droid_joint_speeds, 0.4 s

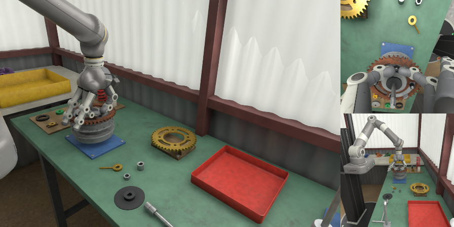R joints -82 45 -79 130 38 66 117, 438 114 881, 0 0 -100, -98 -22 0, 6, tips 0 -17 158, 30 113 166, 0 13 160, -30 113 167. Torso joints 705. Base. Camera 140 -581 1243, 61 66 -44, 75 -66 5

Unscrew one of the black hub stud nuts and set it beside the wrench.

[0.23, -0.50, 0.41, 0.00, -0.37, -0.48, -1.51, 1.00, 0.000, 0.003, 0.000, 0.000, -0.020, 0.013, 0.000, -0.006, -0.005, 0.000, -0.025, 0.015, 0.000, 0.000, 0.000, 0.000]
